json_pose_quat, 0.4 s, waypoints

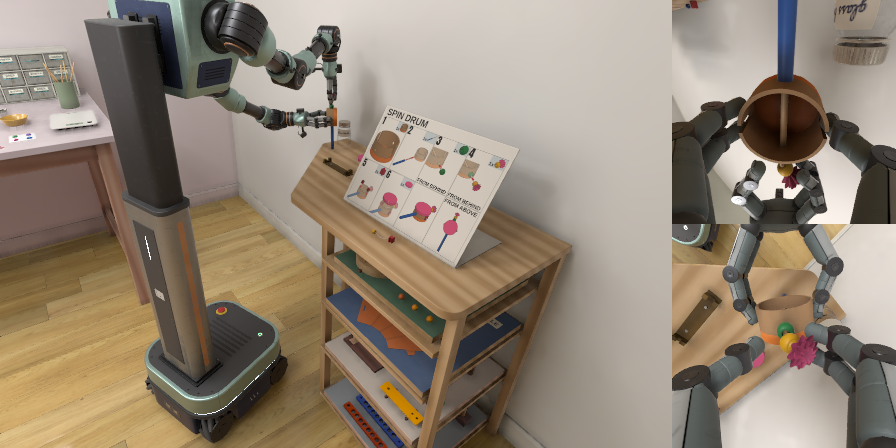R 666 -92 1126, 9 -2 -100, 87 50 6, 35, tips 0 -26 145, 12 26 146, -12 26 146. L 668 -81 1047, 49 -87 10, 86 50 8, 65, tips 0 42 146, 12 -40 147, -12 -41 147. Base. Camera -704 -1050 1544, 71 48 -52, 57 -82 3
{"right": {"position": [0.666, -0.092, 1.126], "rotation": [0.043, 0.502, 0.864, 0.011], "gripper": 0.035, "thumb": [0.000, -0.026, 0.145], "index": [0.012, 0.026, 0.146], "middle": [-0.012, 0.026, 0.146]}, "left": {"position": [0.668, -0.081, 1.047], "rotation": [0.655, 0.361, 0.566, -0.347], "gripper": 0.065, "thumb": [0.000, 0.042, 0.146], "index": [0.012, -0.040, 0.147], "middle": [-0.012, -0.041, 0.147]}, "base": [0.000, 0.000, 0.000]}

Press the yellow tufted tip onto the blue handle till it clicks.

{"right": {"position": [0.667, -0.090, 1.158], "gripper": 0.052, "thumb": [0.000, -0.035, 0.146], "index": [0.012, 0.034, 0.147], "middle": [-0.012, 0.034, 0.146]}, "left": {"position": [0.668, -0.081, 1.046], "rotation": [0.655, 0.361, 0.567, -0.347], "gripper": 0.050, "thumb": [0.000, 0.021, 0.142], "index": [0.012, -0.025, 0.144], "middle": [-0.012, -0.025, 0.144]}}
